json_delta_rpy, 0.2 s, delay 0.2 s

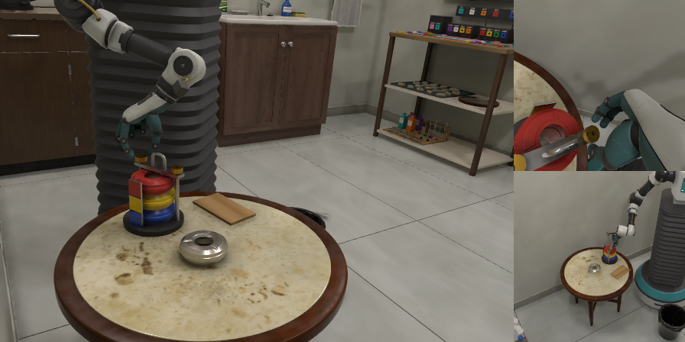R 137 -473 664, 0 0 -100, -91 -41 0, 30, tips 11 24 124, 25 69 125, 6 69 125, -10 40 60, -22 41 54. Base. Camera 582 -1371 1030, -17 91 -38, 98 21 6

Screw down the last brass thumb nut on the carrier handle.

{"arm": {"position": {"x": 0.1, "y": 0.0, "z": 10.0}, "rotation": {"roll": 0.1, "pitch": 0.0, "yaw": 8.5}, "grip": 0.33, "ring": {"ring_x": 0.0, "ring_y": -0.2, "ring_z": 1.2}, "little": {"little_x": 0.2, "little_y": 0.6, "little_z": 1.5}}}
